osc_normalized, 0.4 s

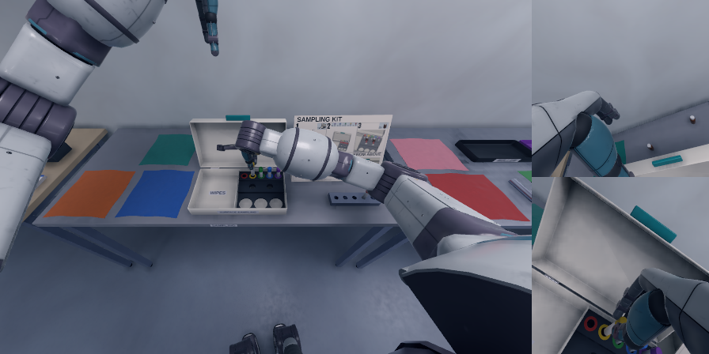R 670 -87 121, -1 0 -100, 97 -24 -1, 8, tips 21 42 153, 30 69 154, 6 72 154. L 785 -22 530, -1 0 -100, -100 0 1, 119, tips 22 14 152, 30 -130 154, 6 -130 154. Base. Head -14 50. Camera 130 -19 673, 62 -15 -77, -24 -97 0

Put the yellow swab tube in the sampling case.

[0.000, 0.000, -0.009, 0.000, 0.000, 0.000, 1.00, 0.000, -0.025, 0.006, 0.004, 0.022, 0.007, -0.003, 0.012, 0.006, 0.000, 0.000, 0.000, 0.000, 0.000, 0.000, -1.00, 0.000, 0.000, 0.000, 0.000, 0.000, 0.000, 0.000, 0.000, 0.000, 0.000, 0.000, 0.000, 0.000, 0.000]
